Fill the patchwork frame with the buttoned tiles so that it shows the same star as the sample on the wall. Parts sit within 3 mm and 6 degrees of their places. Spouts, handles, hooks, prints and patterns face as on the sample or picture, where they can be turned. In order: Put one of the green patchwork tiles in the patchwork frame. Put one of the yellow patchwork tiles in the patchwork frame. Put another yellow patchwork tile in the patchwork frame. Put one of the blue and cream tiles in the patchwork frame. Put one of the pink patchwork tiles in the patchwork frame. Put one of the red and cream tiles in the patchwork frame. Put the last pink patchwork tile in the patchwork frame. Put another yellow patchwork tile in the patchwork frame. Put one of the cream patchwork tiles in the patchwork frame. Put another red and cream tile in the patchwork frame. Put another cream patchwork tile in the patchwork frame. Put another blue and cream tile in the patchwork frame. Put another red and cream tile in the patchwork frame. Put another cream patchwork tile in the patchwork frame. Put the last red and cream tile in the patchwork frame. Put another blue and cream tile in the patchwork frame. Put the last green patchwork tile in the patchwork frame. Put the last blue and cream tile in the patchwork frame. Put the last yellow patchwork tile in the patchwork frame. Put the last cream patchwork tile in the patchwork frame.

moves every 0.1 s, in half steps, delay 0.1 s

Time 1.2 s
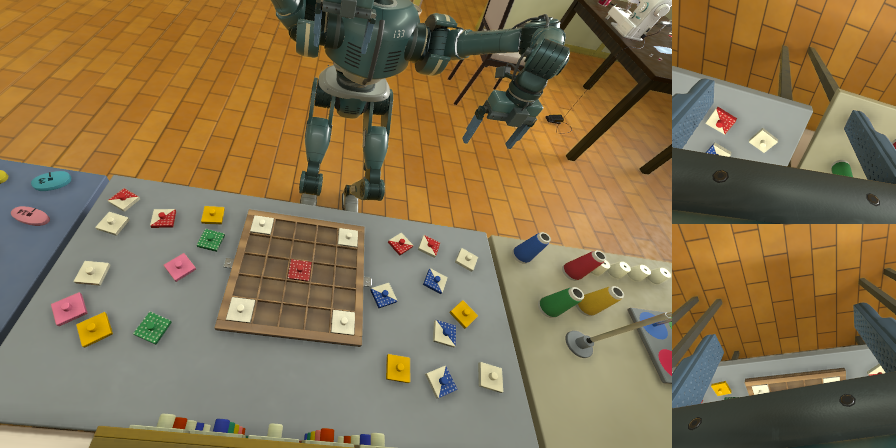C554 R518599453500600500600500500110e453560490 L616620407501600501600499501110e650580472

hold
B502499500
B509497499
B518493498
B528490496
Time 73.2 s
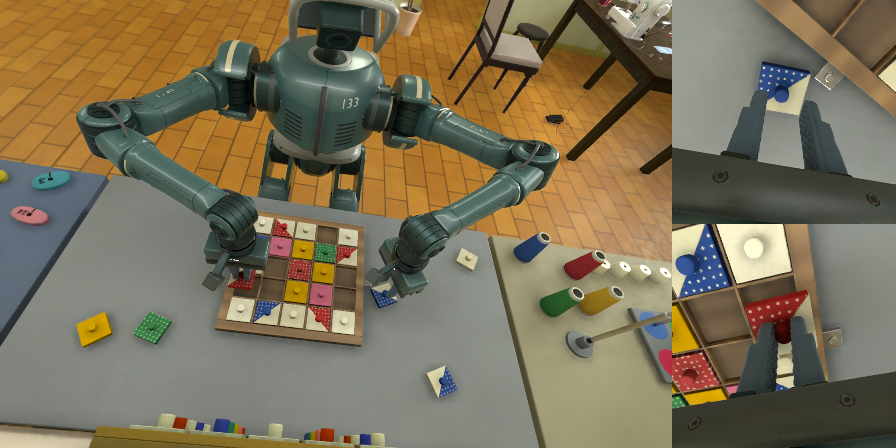C554 R476663322499600500400499507013e414609365 L555661322500600500465500594028e616599366

hold
hold
hold
R498508501 L500510500
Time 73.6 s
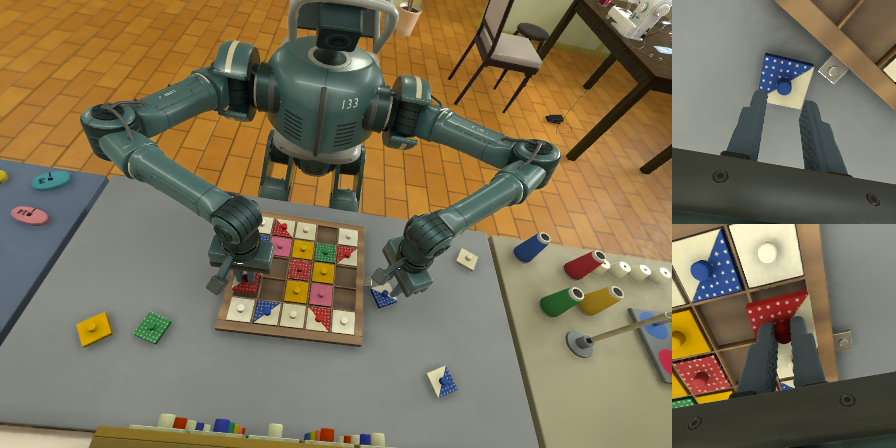C554 R477663321500600500400500508013e414609365 L556661322500600500464500593028e616598366

R500516500502500499500 L501522502
R500524500 L501534502
R500528500502500499500 L500538500
R500526500 L500534500
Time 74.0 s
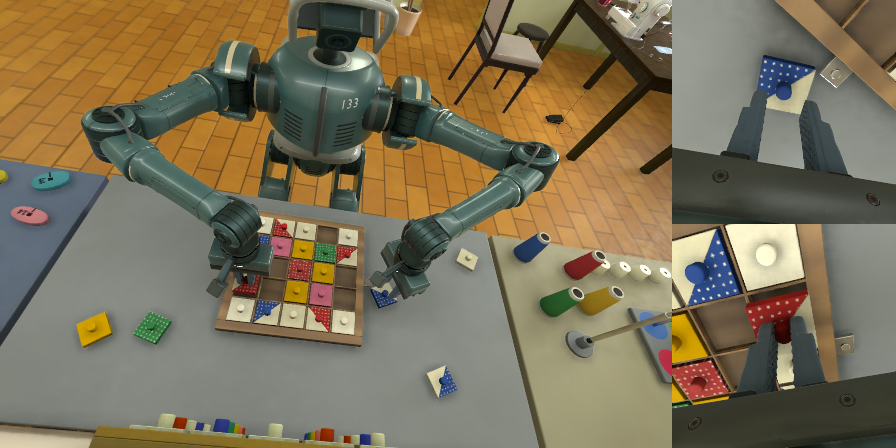C554 R477668322500600501400500508013e414611364 L556668323500600500464500593028e616601365

R500520500 L500528500
R500514500 L500520500
R500508500 L500514500
R500504500
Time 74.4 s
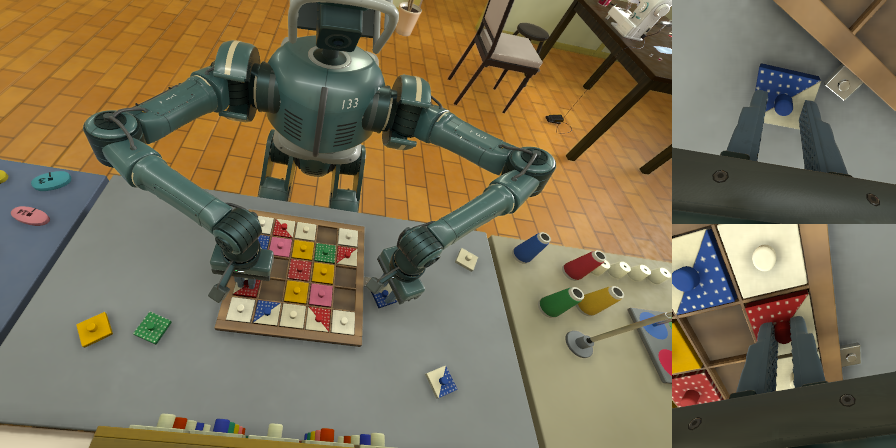C554 R477671321501600501400500508013e414613364 L556672323500600500464500593028e616603365

hold
R500502500500500500515 L500500500500500500471
hold
hold
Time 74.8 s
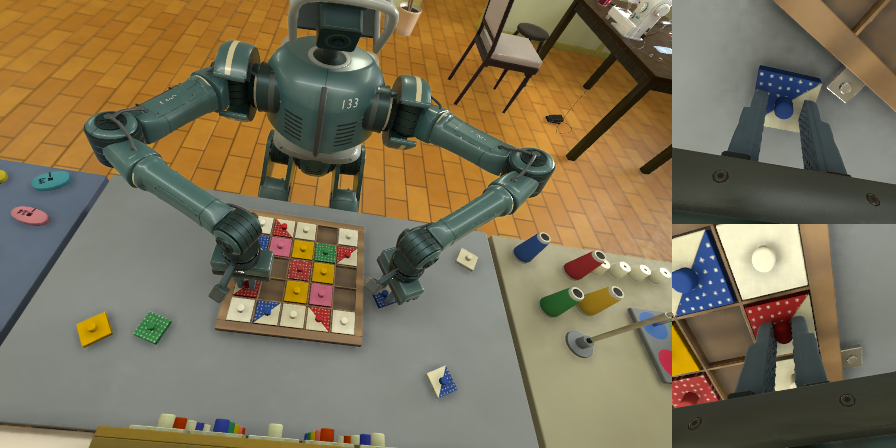C554 R477671321500600500400500508024e414613364 L556673323500600500464500593019e616603365

hold
R500498500 L499498498
R500490500 L499494498
R496478497 L500486500
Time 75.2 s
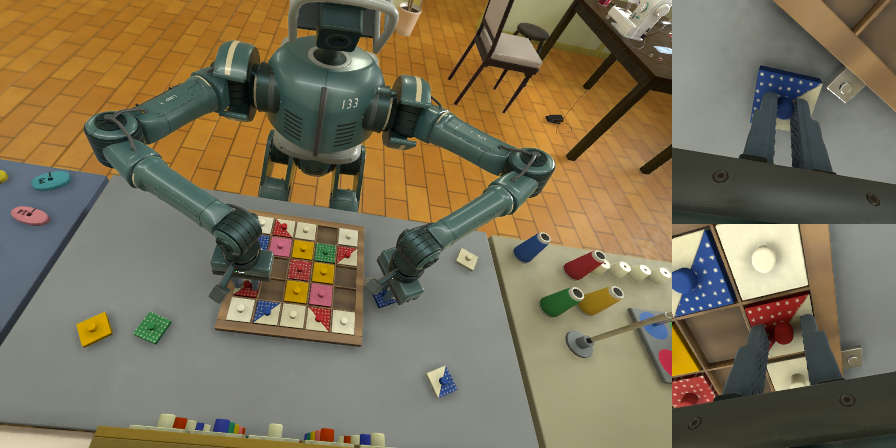C554 R477671322500600501400500508028e414613364 L556672323500600500464500593013e616603365

R483464489500504500500 L497474499500504500500
R464458481500508500500 L490466499500510500500
R439468468500510500500 L475466496500518500500
R417482454500512500500 L458470494500522500500
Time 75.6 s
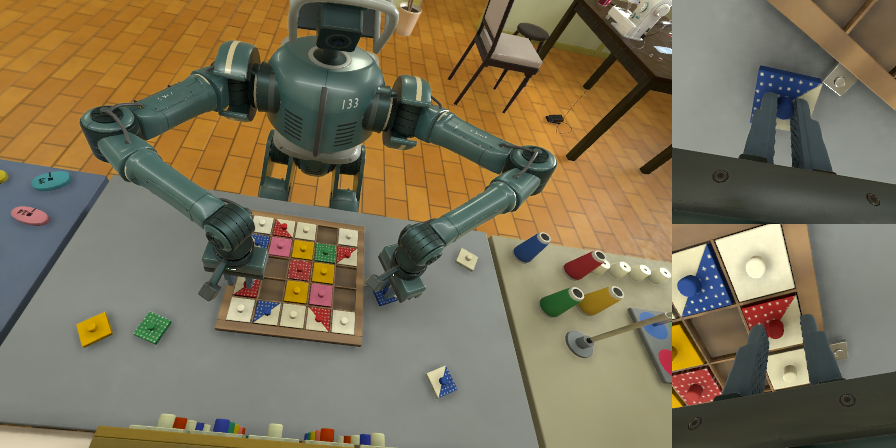C554 R472663318500600501401500512028e411610366 L554667322500600500469500595013e615601364

R407494448500514500500 L447478491500524500500e459482475
R406498447500516500500 L443488488500524500500
R407500448498516501500 L441496489500524500500
R411500451498514501500 L442500491500524500500
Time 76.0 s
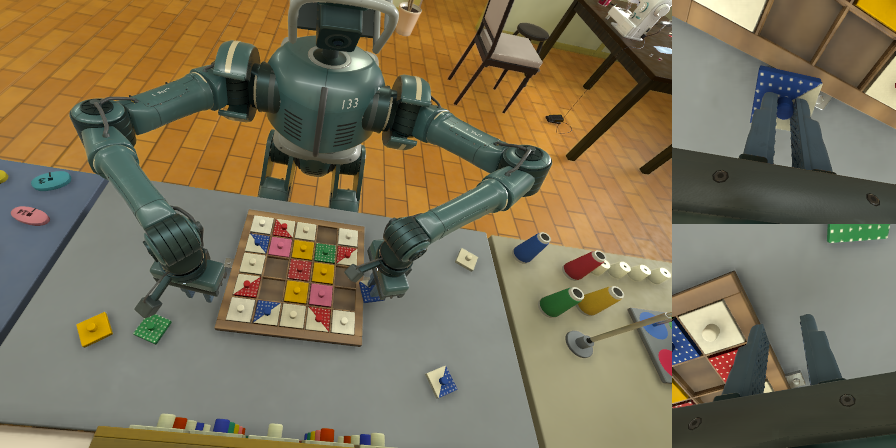C554 R452662307501600501403501523028e407610369 L543663320500600500486500599013e605598358

R420500455500514500500 L449500491498524501500
R436500462501514502500 L459500493498522501500
R456500474499510503500 L472500495500518500500
R473500485498506501500 L482500496500512500500
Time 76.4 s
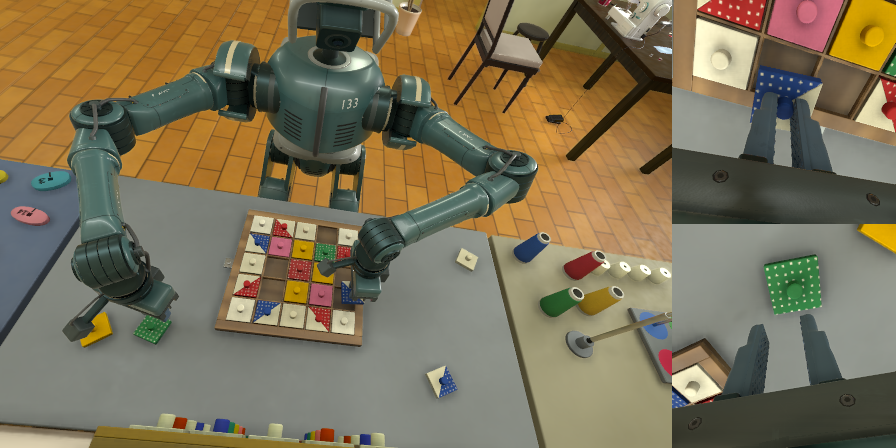C554 R435662298500600501406500533028e408611368 L533663318500600500505500600013e598599354

R486500492498504501500
hold
hold
hold
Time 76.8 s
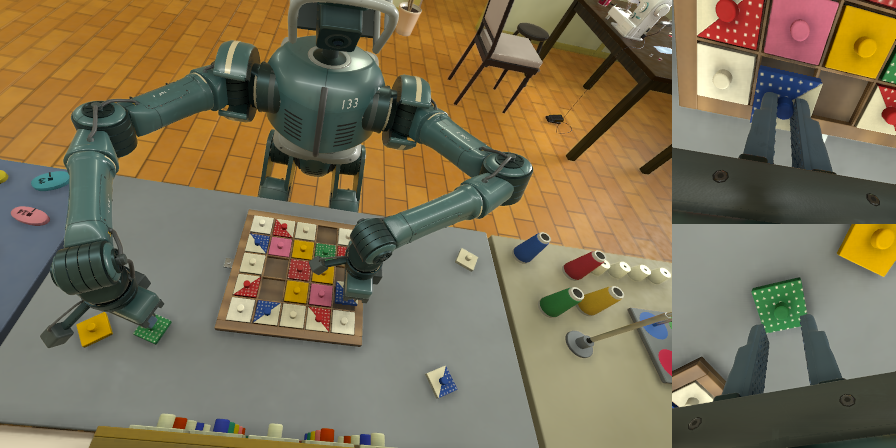C554 R433662296500600500406500535028e409611368 L531663318500600500507500600013e597599354

R503510501 L500506500
R504522500 L500514500
R502532499 L499524498501502502500
R502538499 L500528500
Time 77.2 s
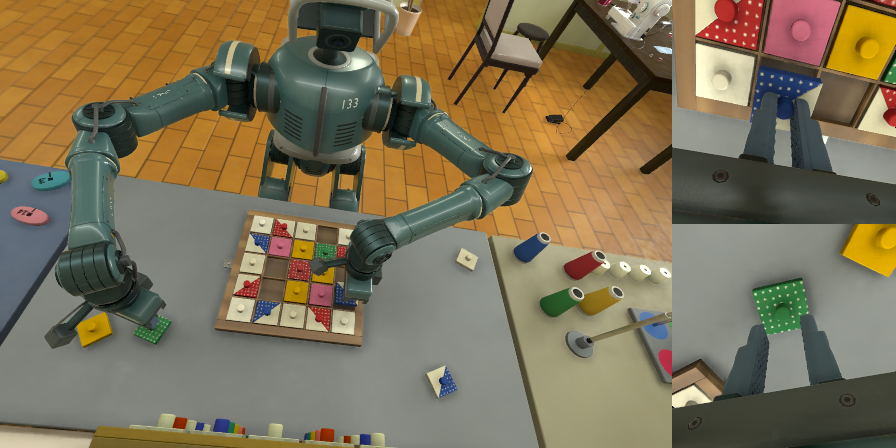C554 R434666296500600500406500535028e409613368 L531665318499600500508500600013e597600353

R502536499 L502524499
R500530500 L500520500
R500520500 L500514500
R500512500 L500508500
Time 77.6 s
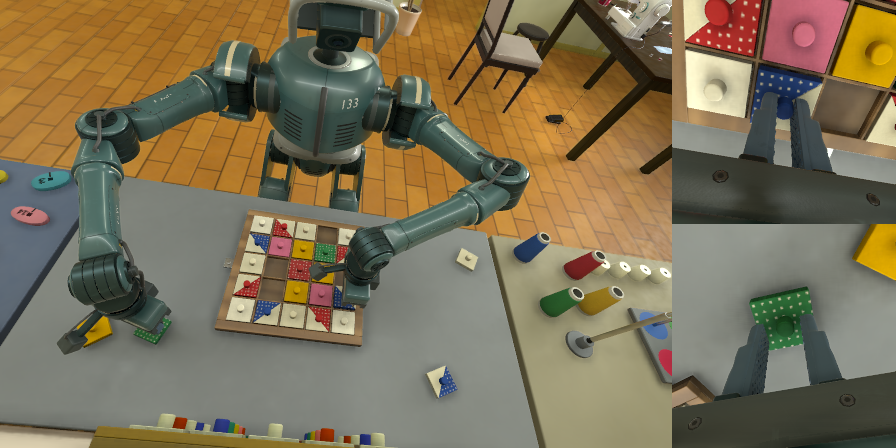C554 R434672296500600500406500535028e409616368 L531670318499600500508500600013e597602353

R500506500 L500504500
hold
hold
R500500500500500500472 L500500500500500500515
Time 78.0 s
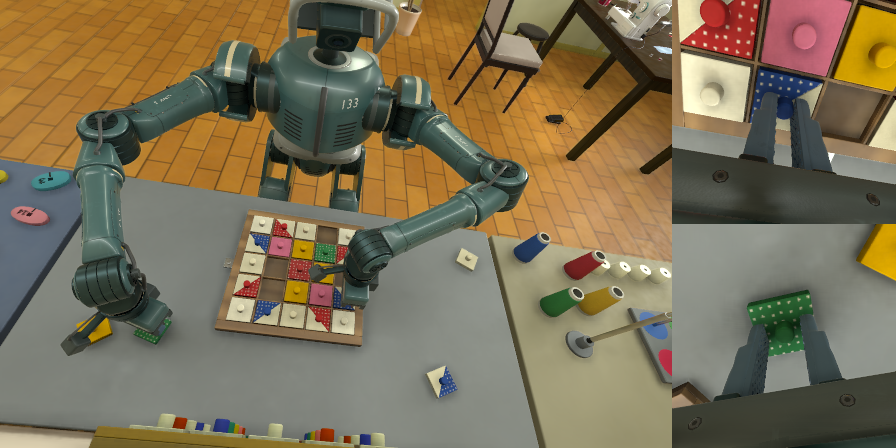C554 R434673296500600500406500535028e409616368 L531670318499600500508500600013e597603353

hold
hold
hold
R500498500 L500498500
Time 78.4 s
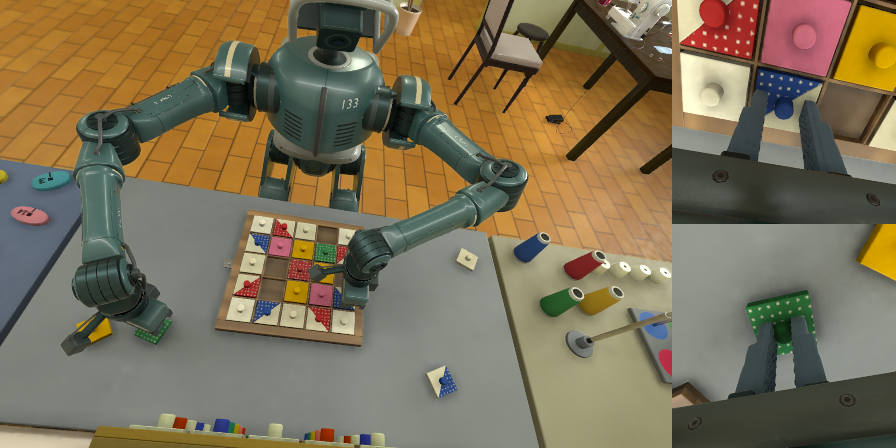C554 R434673296500600500406500535013e408616368 L531670318499600500508500600028e597603353

R500490500 L500490500
R503480501 L502480499
R512466505500498500500 L513466490500496500500
R525456511500496500500 L529460477499492503500e516480512
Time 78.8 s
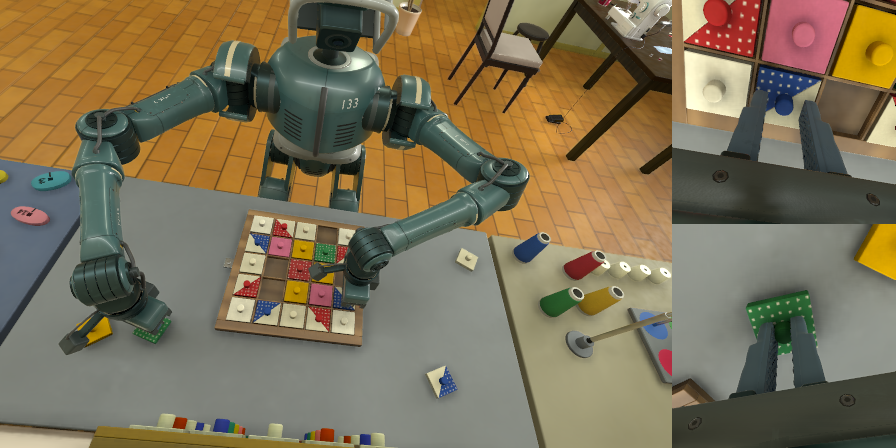C554 R434671297500600500406500535013e408614368 L532667318499600500508500600028e598601353

R550460520500492500500 L551466460500488504500
R571472529500490500500 L569480448501484506500
R583486534502490499500e510484494 L577492441499484507500
R586496535502490499500 L579498440499484507500
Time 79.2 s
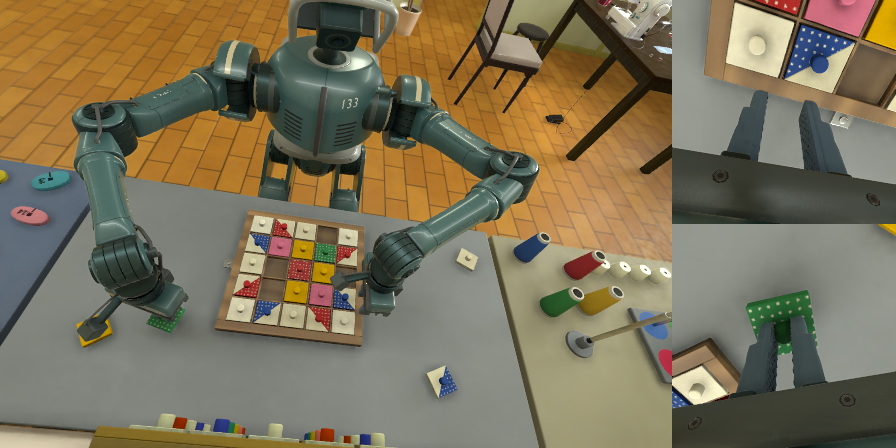C554 R446663302499600500404500529013e409610368 L544661308496600500498500600028e604601357

R586500535500488500500 L579500440499484507500
R586502535500488500500 L581502439498484505500
R584500536500490500500 L578500438498484505500
R584500536502490499500 L578500438498484505500
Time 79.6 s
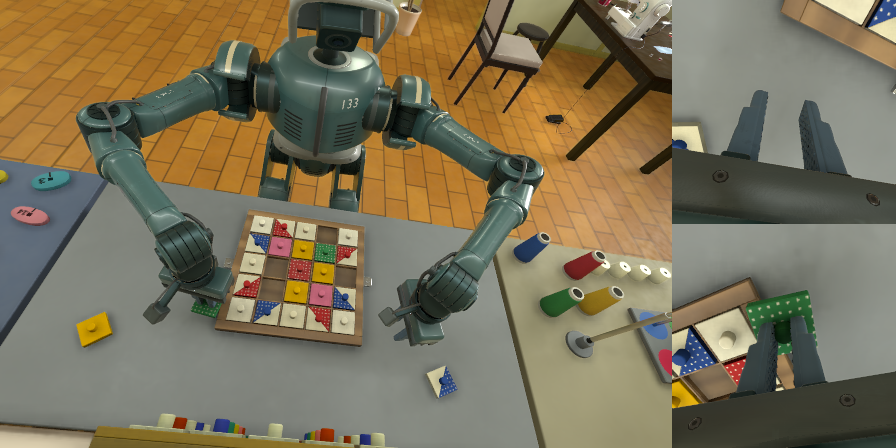C554 R465663309499600500402499521013e414609365 L561661295491600499486500599028e608604358

R586500535502490499500 L578500438497484506500
R583500534500488500500 L577500441497484506500
R574500530500488500500 L569500448497484506500
R562500525499490498500 L555498456497484504500
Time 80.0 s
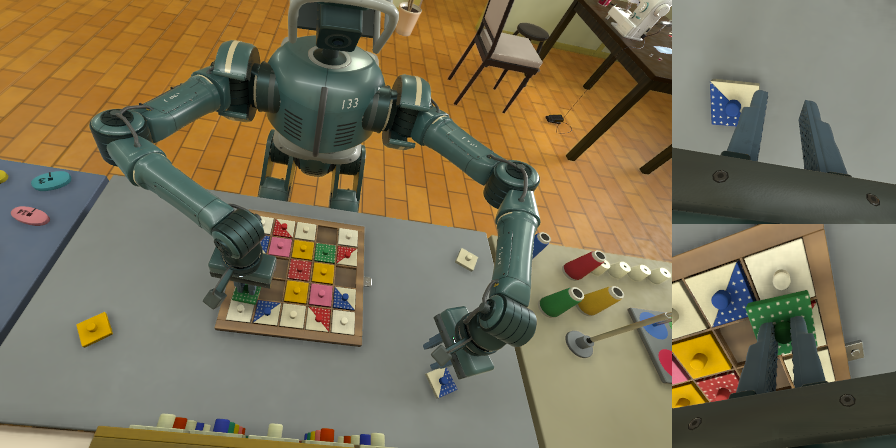C554 R483663317499600500401499513013e422609361 L577661282485599497474499597028e605607356

R542502518499494498500 L538498470497488504500
R524500510500496500500 L522500481497492502500
R512500505 L511500491
R503500501
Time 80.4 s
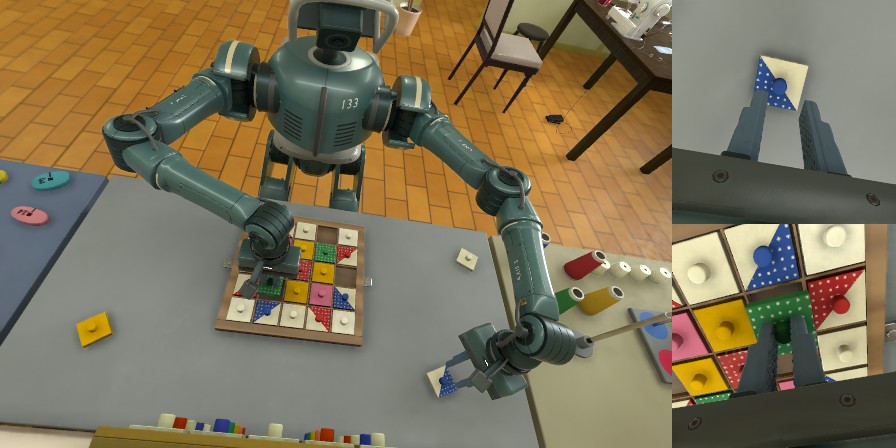C554 R491663321500600500400500508013e426609359 L585661277483598494466500594028e603609354

L500500500
hold
hold
L500500500
R500504500 L500506500
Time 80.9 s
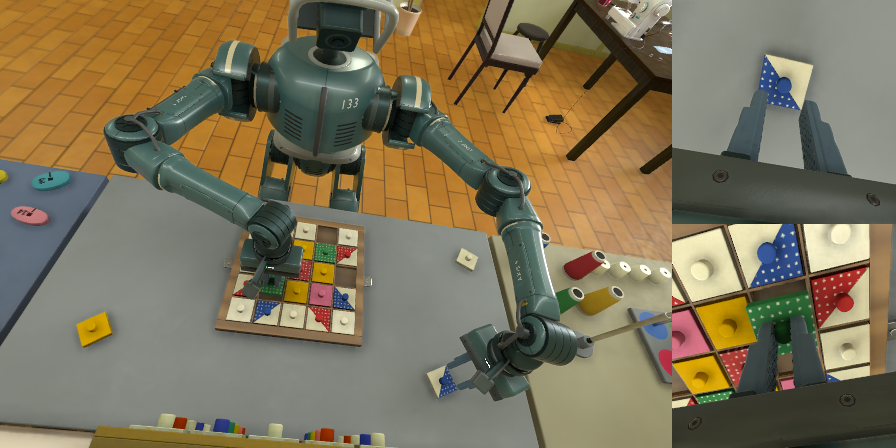C554 R491663321500600500400500508013e426609359 L585661277483598494466500594028e603609354

R500510500499498498500 L497516499
R500518500501498497500 L495528498502500499500
R499526498 L494536497
R499528498 L494538497
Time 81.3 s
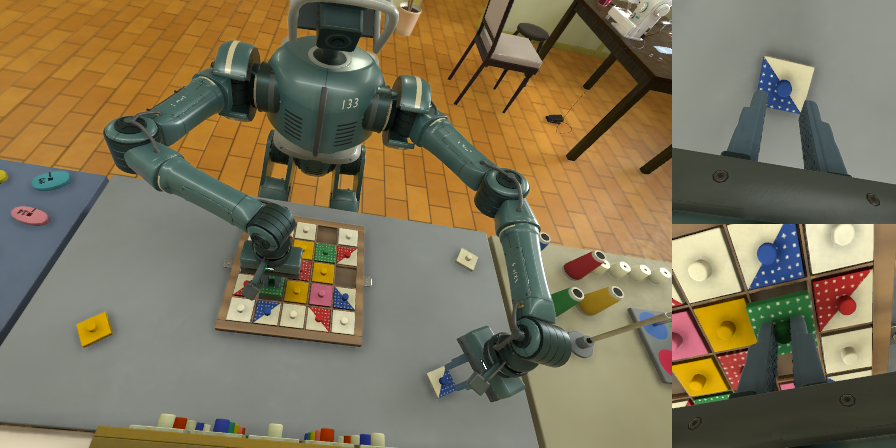C554 R491666321501600500400501507013e425611359 L584665276484599494466500594028e602611354

R500524500 L495534498
R500516500 L495524498
R500510500 L497516499
R500506500 L499508498
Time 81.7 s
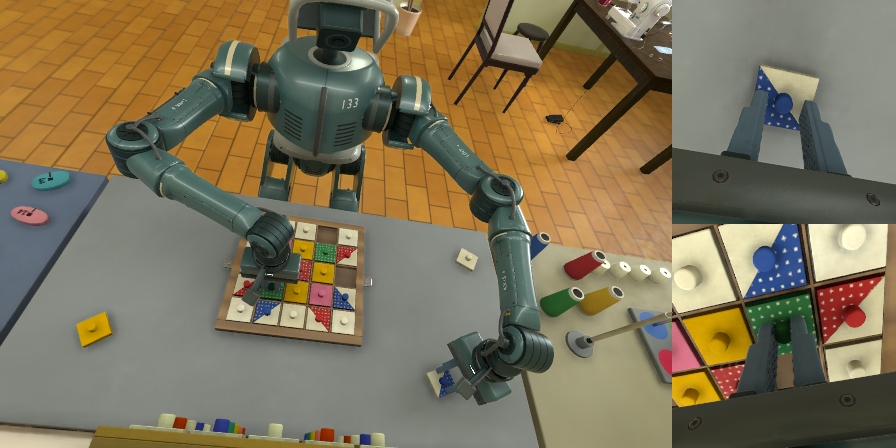C554 R491670321501600500400501507013e425613359 L583672276484599495466500594028e601614353

hold
hold
hold
R500500500500500500515 L500500500500500500472
hold
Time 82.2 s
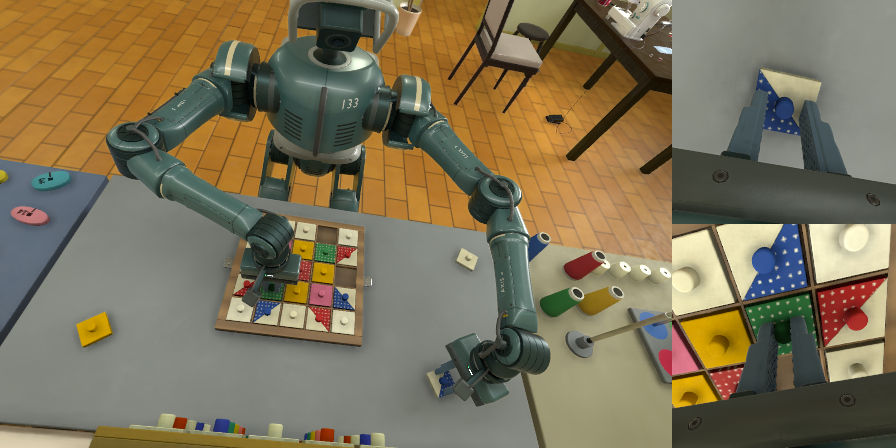C554 R491671321501600500400501507013e425613359 L583673276484599494466500594028e601614353

hold
hold
hold
hold
R500496500 L500494500
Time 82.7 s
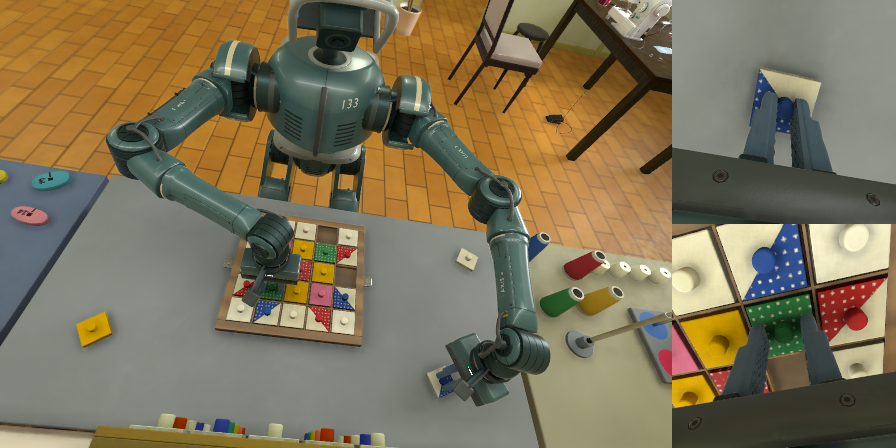C554 R491671321501600500400501507028e425613359 L583673276484599494466500594013e601614353

R500488500 L500486500
R495474498500498500500 L495470507
R481462495500494500500 L486456519500502500500e521468513
R461462487500490500500 L469456540501506502500e536464524
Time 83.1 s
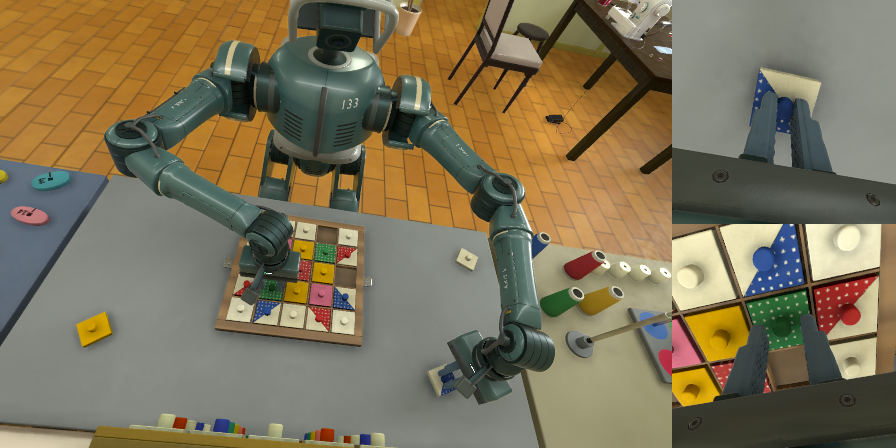C554 R488665320501600500400501504028e424611360 L581665279484599494467500595013e603610355

R437474482500484500500 L453468563501510502500
R423486476500482500500 L441484579501512502500
R415492474500482500500 L436492586503512501500
R416498476501482502500 L437498585503512501500
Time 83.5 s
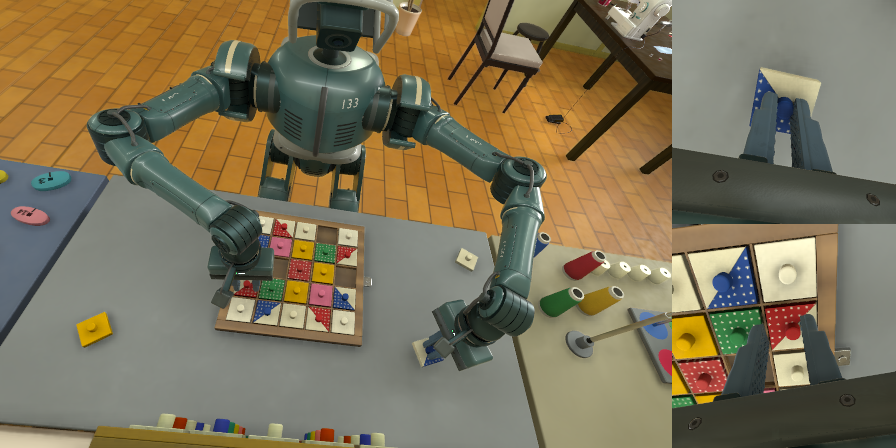C554 R474662315501600500400501493028e415610364 L570662293483598496475500597013e614605362

R417502475501482502500 L437500585501512502500
R417500475500482500500 L436500586501510502500
R417500475500482500500 L436500586502510499500
R416500476500482500500 L435500584502512499500e508488510
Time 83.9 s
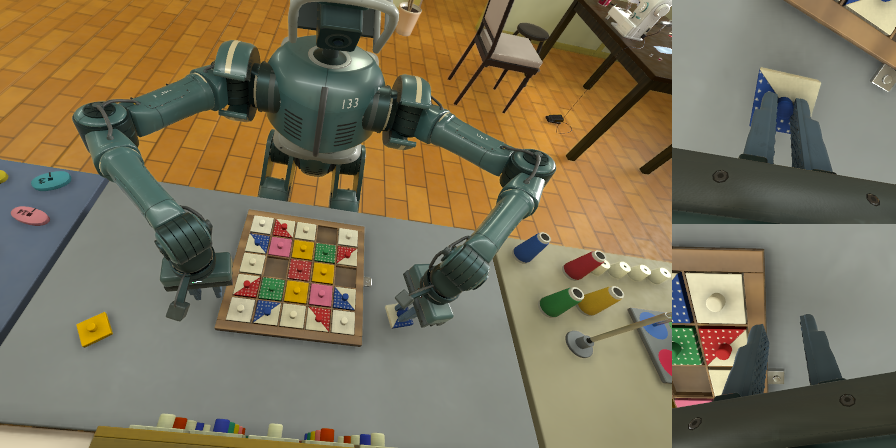C554 R456662309501600500402501480028e408611368 L557662312483599497482500598013e619604366

R417500475500482500500 L436500583501512502500e500486504
R416500473498482501500 L436500583501512502500
R415500474499482503500 L437500585501512502500
R416500476501482502500 L436500586502512499500
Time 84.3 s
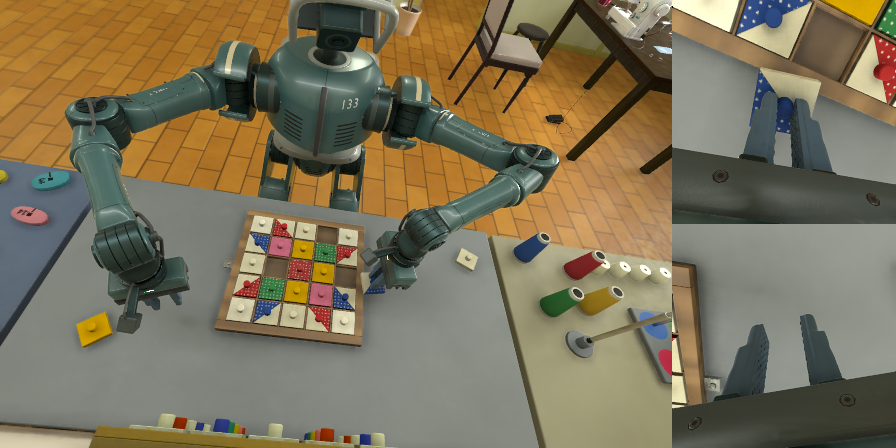C554 R438662304500600500406500467028e404612372 L543662330483598498491500600013e618602367

R417500475500482500500 L436500586502512499500
R418500472500482500500 L436500583501512502500
R416500473498482501500 L437500585501510502500e463478479
R423500476498482501500 L441500579500510500500e459478475
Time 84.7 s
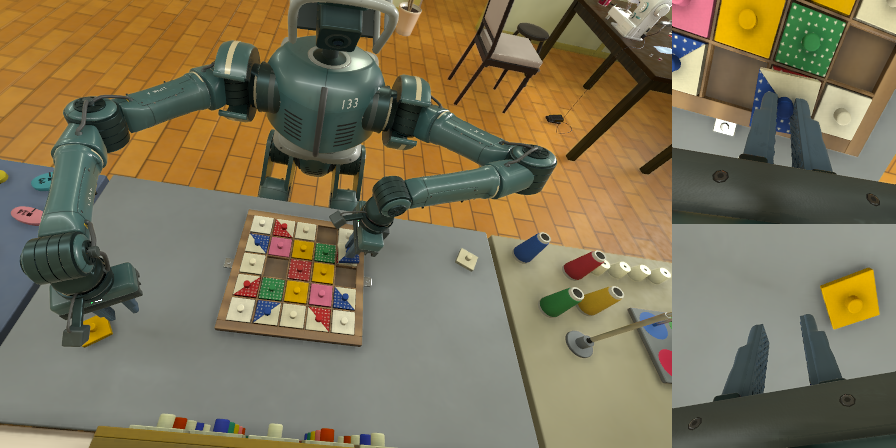C554 R420662298500600500411500454028e404612372 L530662349483598500500500600013e612598363

R432500481500484500500 L448500568502512499500e459486475
R450500484500486500500 L462500551503510501500e467492482
R469500490498488501500 L476500534501506502500
R484498495 L487500518500504500500
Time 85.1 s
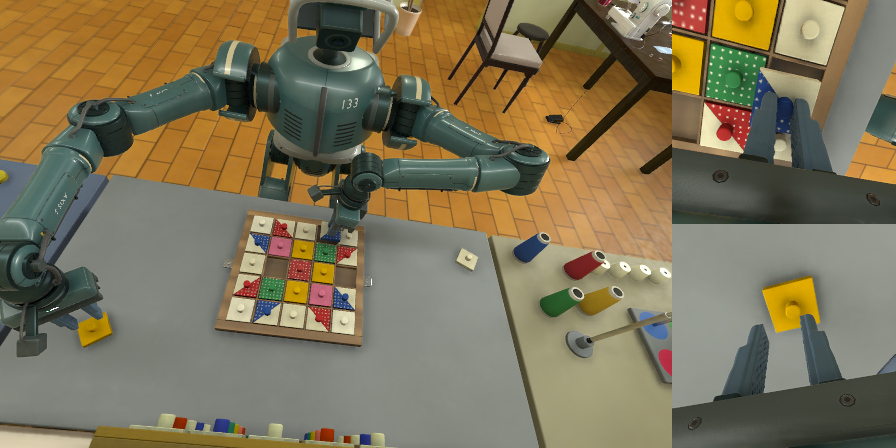C554 R408662295500600500416500445028e406612370 L521662360483598502506499600013e605596359

R494498497
R499500498
hold
hold
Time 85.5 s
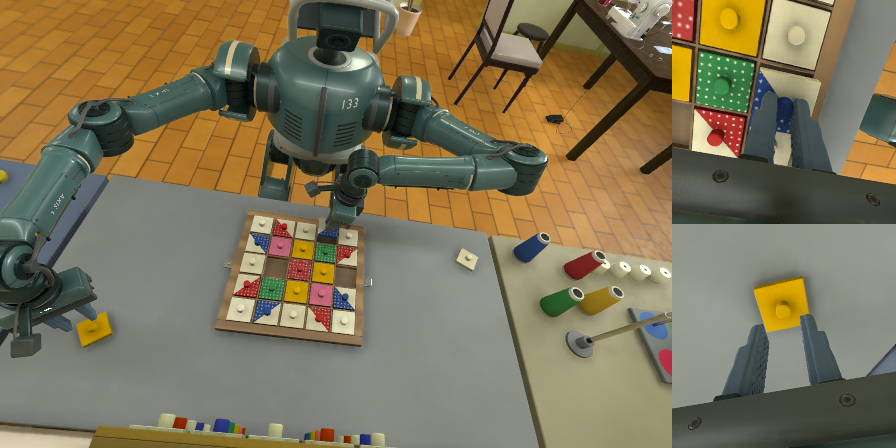C554 R407662294500600500417500445028e406612370 L521662361483599502507499600013e604596358

R500512500 L500506500498500501500
R502524499501498502500 L500514500
R502534499 L502524499
R502538499 L502528499500502500500
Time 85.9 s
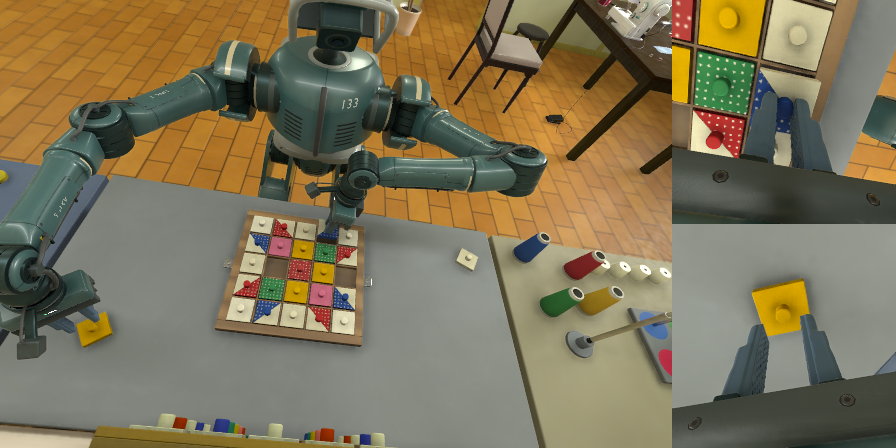C554 R408666294499600500417500444028e406614370 L521665361483598501507500600013e604597358

R500536500 L500524500
R498530501 L500520500
R498520501 L500514500
R500512500 L500508500
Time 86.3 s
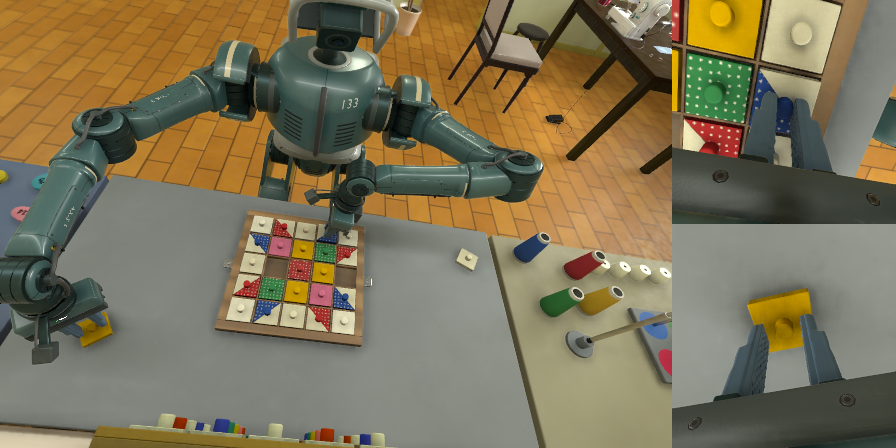C554 R407673294499600500417500444028e406617370 L521669361483598501508500600013e604600357

R500504500 L500504500
R500502500
hold
R500500500500500500472 L500500500500500500515
hold
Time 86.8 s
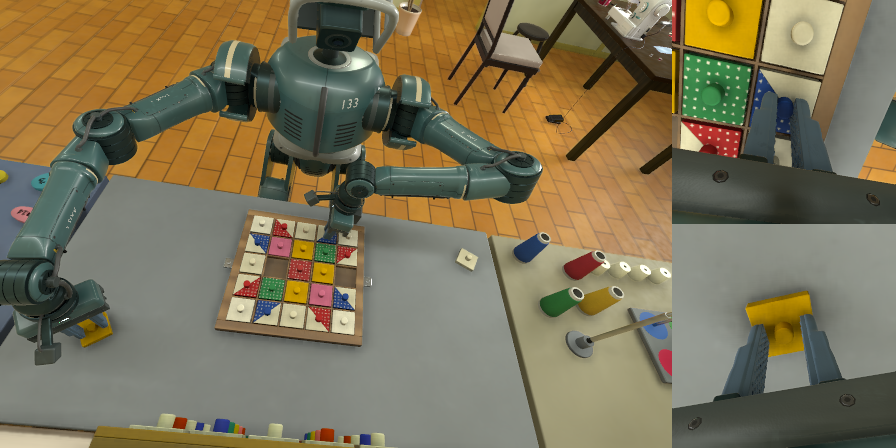C554 R407674294499600500417500444028e406617370 L521670361483598501508500600013e604600357

hold
hold
hold
hold
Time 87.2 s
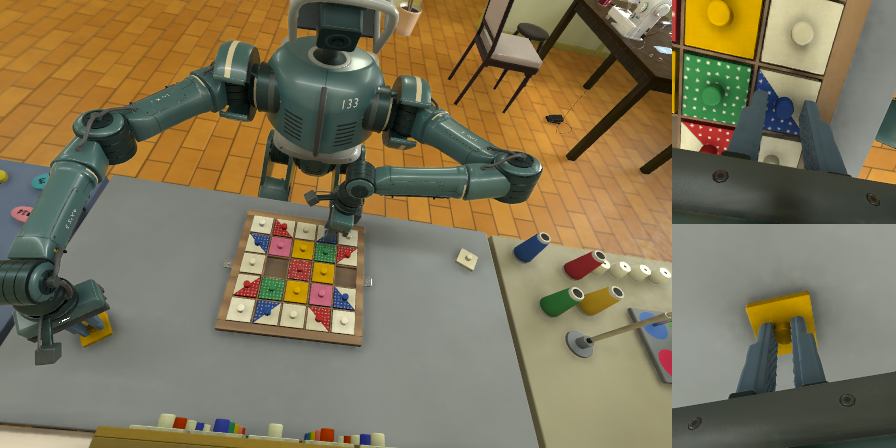C554 R407674294499600500417500444013e406617370 L521670361482598501508500600028e604600357

R500498500 L500498500
R500490500 L500488500
R503478501500502500500 L504478500
R516462507500506500500 L520466498499502498500
R531454515500510500500 L541460496499506498500
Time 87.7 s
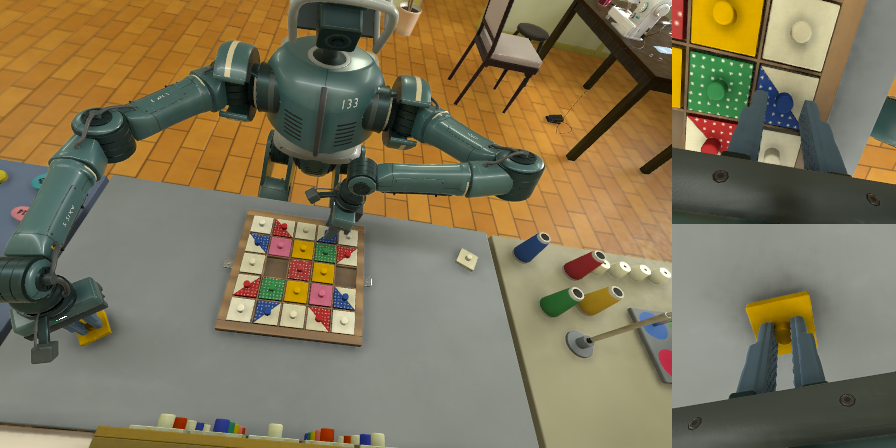C554 R409669295499600500416499445013e405615370 L522666361483599501509500600028e606598358

R558460527500514500500e480476518 L570468493498510497500e565494546
R583476539502518499500e478480519 L595482493500514496500e583506564
R593490544502520499500 L605494492502514495500e585518572
R593498544502520499500 L607500491500514496500
